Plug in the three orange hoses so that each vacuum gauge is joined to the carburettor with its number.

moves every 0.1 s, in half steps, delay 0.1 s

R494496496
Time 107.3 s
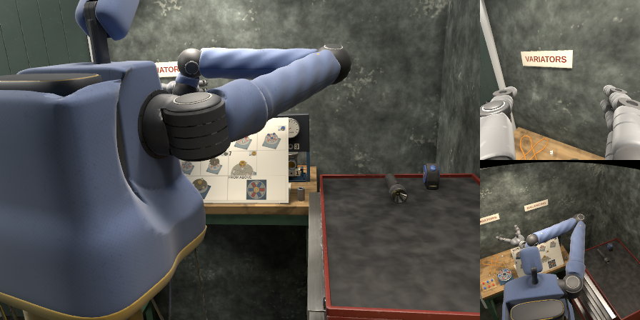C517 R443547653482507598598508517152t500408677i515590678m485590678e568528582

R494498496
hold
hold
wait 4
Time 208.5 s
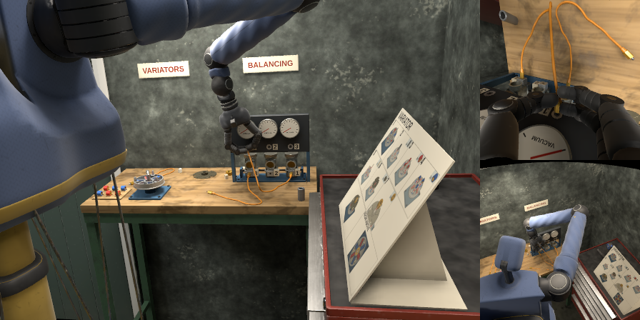C517 R500607631527596510404526510000t500486660i515505660m485510661e541475551

Rt500523483i500483489m500480488
Rt500524482i500483488m500479487
hold
Rt500525482i500483488m500478487
R495492506
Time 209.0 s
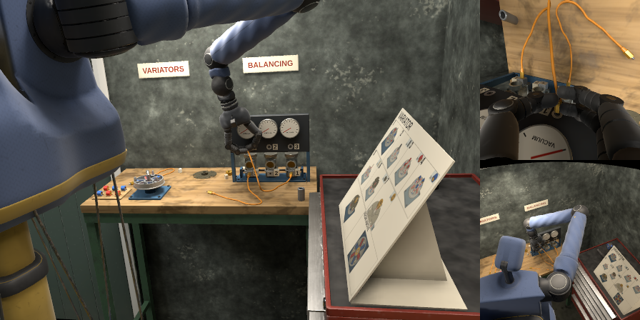C517 R500607631527596510404526510000t500486660i515504660m485510661e541475551

R492488506
R497492510
R501496514500500500500t500526480i500482487m500477485
R501496517
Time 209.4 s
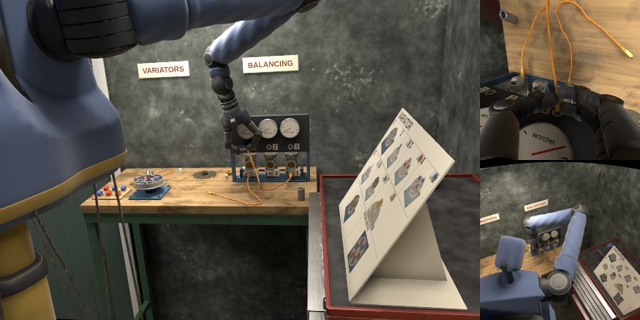C517 R500607631527596510404526510000t500487660i515504660m485510661e541475552

R500494521
R498490524
R496490520
R499492520
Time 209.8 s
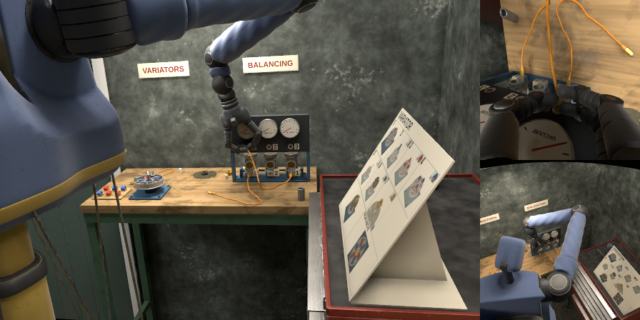C517 R500607632527596509404526510000t500487661i515504660m485510662e540475553

R500496518
R501498517
hold
hold
R501498514
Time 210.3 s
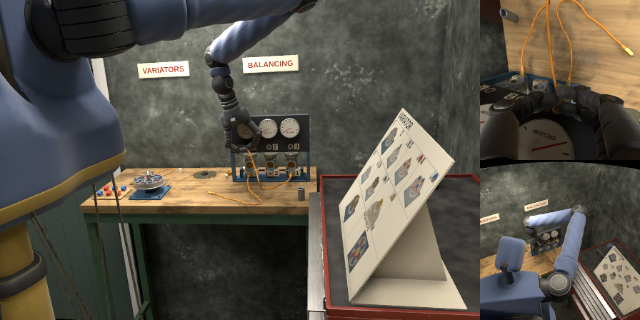C517 R500607632527596509404526510000t500487661i515504660m485510662e540475553

R499498507e500498500
R499496502e500492497
R497496495e506500492
Re504502495
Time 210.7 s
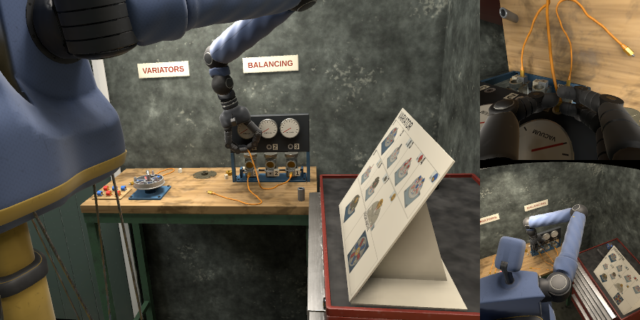C517 R500607632527596510404526510000t500487661i515504660m485510662e540474553

hold
hold
Rt500525481i500482488m500478486
hold
Rt500526480i500481487m500477485
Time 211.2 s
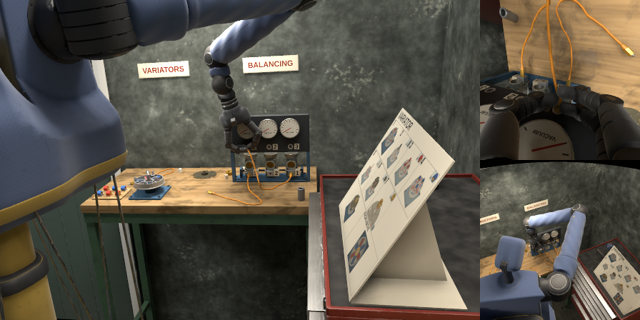C517 R500607632527596510404526510000t500487661i515504660m485510662e540474552

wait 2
R497498497t500525480
Rt500518486i500490492m500485490
Rt500503494i500505498m500500496
Rt500491499i500516500m500510498
Rt500489500i500517501m500512499
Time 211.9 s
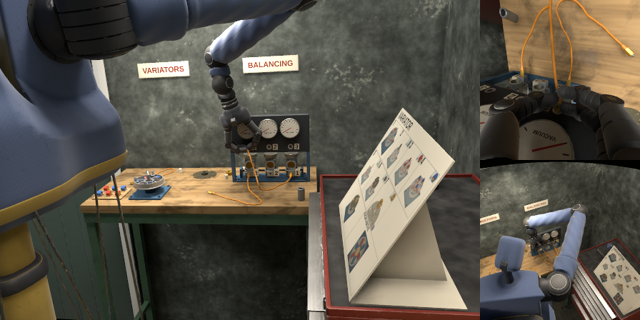C517 R500607632527596510404526510000t500487660i515506660m485511661e540474552

Rt500489500i500514501m500511501
R497496500t500496499i500506500m500505500
Ri500501500m500501500
R496494499
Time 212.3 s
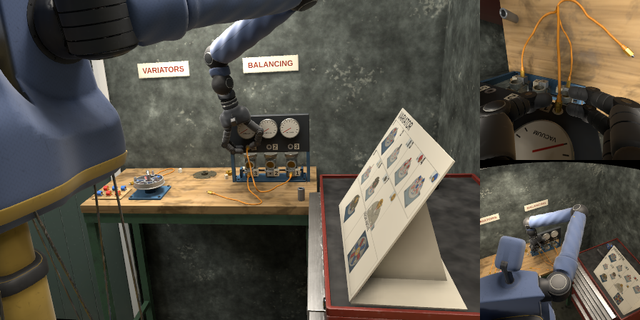C517 R500607632527596510404526510024t500476659i515523660m485522660e540474552

R490474494t500501500
R485454490
R482448490
R485454490e493462499
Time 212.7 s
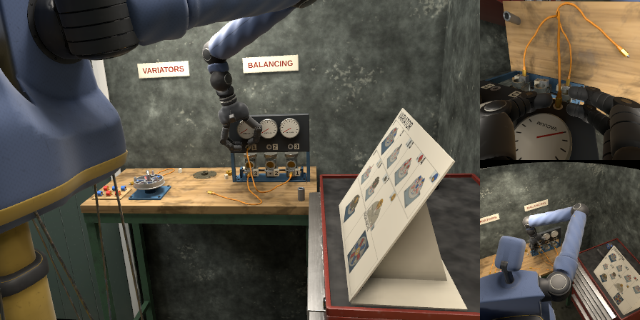C517 R499602631527596510404526510023t500477658i515522660m485522660e540471551

R490474494e493470502
Re495490503
hold
hold
